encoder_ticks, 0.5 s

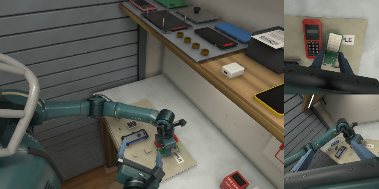R joints 21 18 -21 136 -125 65 16, 401 2 278, 46 87 -19, 78 -49 -39, 110. L joints 61 18 -60 71 -127 92 36, 573 115 42, 13 -1 -99, -11 -99 0, 40. Torso joints 440. Base. Camera 252 -339 832, 30 70 -65, 93 -37 2
2287,2249,1809,3601,621,2791,2226,110,2742,2257,1362,2856,603,3093,2461,40,440,0,0,2048

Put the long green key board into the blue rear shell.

2287,2249,1809,3601,621,2791,2226,110,2759,2339,1346,2939,700,3086,2118,32,440,0,0,2048
